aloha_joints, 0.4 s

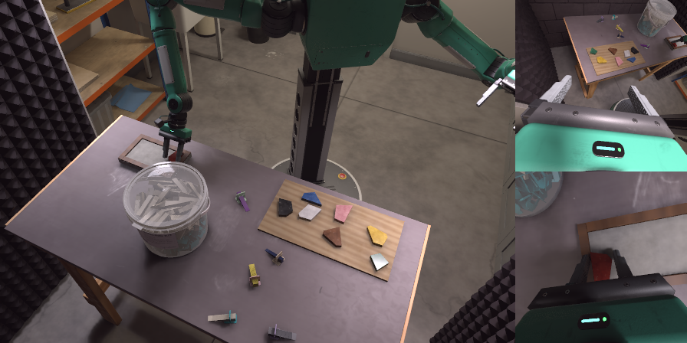R joints 69 113 -122 115 -160 26 87, 263 -669 47, 43 -28 -86, -56 -83 -1, 46. L joints 32 51 -2 112 -84 89 -25, 556 316 386, 34 -70 -63, -88 -47 5, 110. Torso joints 815. Base. Camera 1322 -503 1149, -65 10 -76, 15 99 0
[0.566, 0.890, -0.028, 1.947, -1.467, 1.555, -0.430, 1.00, 1.212, 1.965, -2.138, 2.005, -2.795, 0.445, 1.522, 0.41, 0.815, 0.000, 0.000, 0.000]

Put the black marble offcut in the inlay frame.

[0.568, 0.889, -0.030, 1.945, -1.468, 1.555, -0.430, 1.00, 1.122, 1.972, -1.966, 2.127, -2.671, 0.540, 1.420, 0.41, 0.815, 0.000, 0.000, 0.000]
